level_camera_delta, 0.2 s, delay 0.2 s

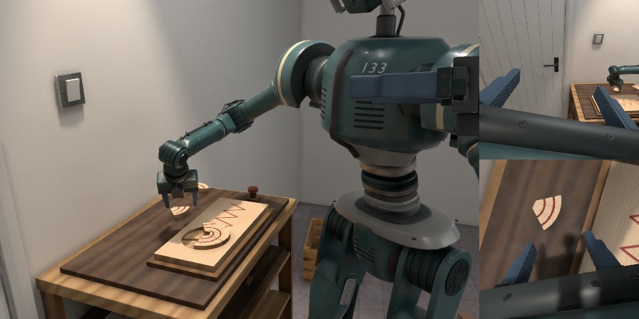R -191 494 1140, -4 87 50, 100 0 8, 71. L 139 71 437, -89 7 45, 45 21 87, 110. Base. Camera 591, -1 31 95, 100 3 0

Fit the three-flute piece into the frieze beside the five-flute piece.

R477510547494556501500 L500500500
